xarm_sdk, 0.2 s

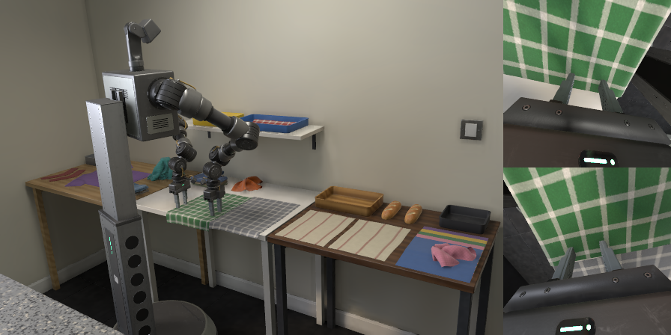R 313 -116 820, 1 0 -100, 95 32 1, 46. L 242 97 821, 0 0 -100, -95 -32 0, 46. Base. Camera -759 -1875 1645, 57 77 -29, 79 -61 -6
right.set_servo_cartesian([313.2, -115.7, 820.4, 179.7, 0.2, 108.6])
right.set_gripper_position(354)
left.set_servo_cartesian([241.8, 97.1, 820.9, 180.0, 0.1, -71.3])
left.set_gripper_position(352)
base.move(0.0, 0.0, 0.0)

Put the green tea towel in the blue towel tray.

right.set_servo_cartesian([313.2, -115.8, 819.2, 179.7, 0.2, 108.6])
left.set_servo_cartesian([242.0, 97.0, 819.8, 180.0, 0.2, -71.3])
base.move(0.2, 0.0, 0.0)
